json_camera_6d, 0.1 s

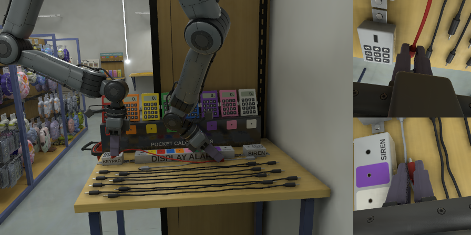R 146 137 1032, 73 65 19, 6 21 -97, 12. L -209 115 999, -7 97 21, 3 22 -98, 10. Base. Camera 1185, -4 -98 -22
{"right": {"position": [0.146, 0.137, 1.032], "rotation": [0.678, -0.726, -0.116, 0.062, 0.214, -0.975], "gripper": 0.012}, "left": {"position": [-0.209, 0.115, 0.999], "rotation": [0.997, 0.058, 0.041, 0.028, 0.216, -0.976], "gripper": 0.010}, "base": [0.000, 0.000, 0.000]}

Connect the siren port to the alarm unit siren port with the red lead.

{"right": {"position": [0.146, 0.140, 1.032], "rotation": [0.682, -0.723, -0.114, 0.064, 0.214, -0.975], "gripper": 0.000}, "left": {"position": [-0.209, 0.115, 0.999], "rotation": [0.997, 0.058, 0.041, 0.028, 0.216, -0.976], "gripper": 0.000}, "base": [0.000, 0.000, 0.000]}
